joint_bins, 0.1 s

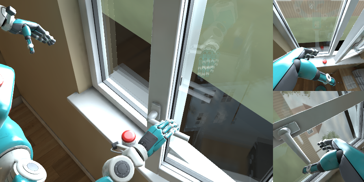R joints 45 114 -31 119 51 -18 53, 343 -324 1705, 77 -9 -63, 64 10 76, 60, tips 10 -4 82, 14 65 83, 3 66 83, -8 66 80, -19 66 69. L joints 140 38 -67 91 -68 97 -70, 243 43 1829, 5 -74 -67, -92 -30 26, 63, tips 10 8 81, 14 -69 82, 3 -70 83, -8 -70 80, -19 -69 68. Torso joints 881. Camera 24 -555 2308, 46 48 -75, 73 -69 0

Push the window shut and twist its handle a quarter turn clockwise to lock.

127 113 126 122 116 125 127 207 128 129 128 128 128 128 128 126 128 128 126 128 128 128 128 128 128 128 128 128 128 128 255 128 128 128 128 128 128 128 128 128 128 128 128 128 128 128 128
